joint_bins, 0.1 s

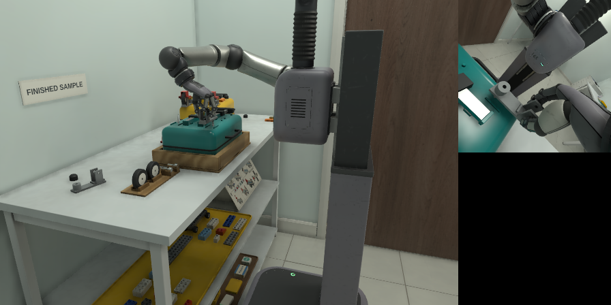R joints 111 12 84 87 -34 -101 -101, 340 66 939, 0 -5 -100, -100 1 0, 21, tips 13 22 104, 20 56 105, 6 56 104, -9 37 47. Torso joints 638. Base. Camera -92 1019 1153, 33 -89 -31, -94 -34 -1

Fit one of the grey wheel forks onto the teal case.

127 129 127 130 127 130 127 19 128 128 128 128 128 128 128 128 128 128 128 128 128 128 128 128
